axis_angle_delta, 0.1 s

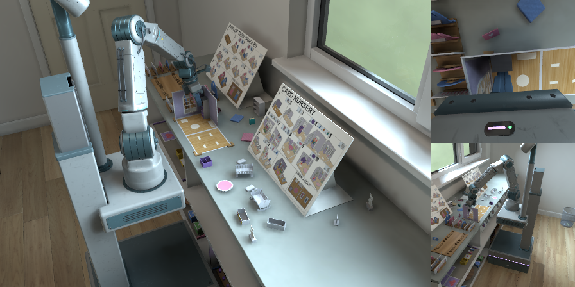R 402 320 800, 24 -1 -97, -2 -100 0, 0. Base. Camera -110 -1229 1710, 29 77 -57, 92 -38 -5

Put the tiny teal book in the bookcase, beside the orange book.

position: -1.0 -0.1 0.3; gripper: 0.0
base: 0.0 0.0 0.0
